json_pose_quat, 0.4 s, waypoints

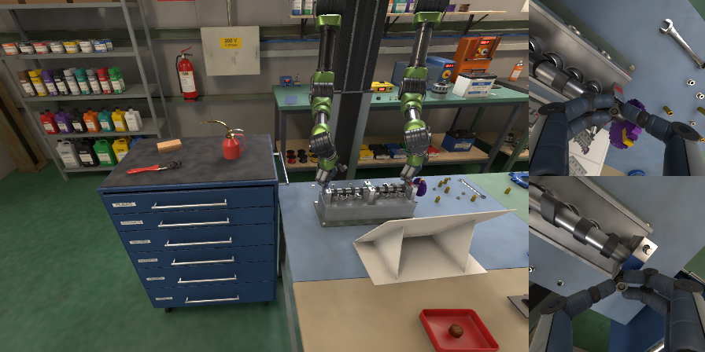R 484 -265 154, 0 1 -100, 62 -78 0, 6, tips 0 -9 130, 12 17 131, -12 13 131. L 486 106 154, 0 0 -100, -54 84 0, 8, tips 0 13 130, 12 -11 131, -12 -13 130. Base. Camera 1371 -577 802, -83 4 -56, 6 100 -2
{"right": {"position": [0.484, -0.265, 0.154], "rotation": [0.002, -0.944, -0.331, -0.003], "gripper": 0.006, "thumb": [0.000, -0.009, 0.130], "index": [0.012, 0.017, 0.131], "middle": [-0.012, 0.013, 0.131]}, "left": {"position": [0.486, 0.106, 0.154], "rotation": [0.002, -0.279, 0.960, 0.001], "gripper": 0.008, "thumb": [0.000, 0.013, 0.130], "index": [0.012, -0.011, 0.131], "middle": [-0.012, -0.013, 0.130]}, "base": [0.000, 0.000, 0.000]}

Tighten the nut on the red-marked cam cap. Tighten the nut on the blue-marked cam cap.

{"right": {"position": [0.487, -0.263, 0.155], "rotation": [0.000, -0.998, -0.065, -0.001], "gripper": 0.000, "thumb": [0.000, -0.004, 0.126], "index": [0.012, 0.011, 0.128], "middle": [-0.012, 0.007, 0.128]}, "left": {"position": [0.488, 0.107, 0.155], "rotation": [-0.002, -0.004, 1.000, -0.003], "gripper": 0.000, "thumb": [0.000, 0.004, 0.123], "index": [0.012, -0.005, 0.127], "middle": [-0.012, -0.006, 0.127]}}
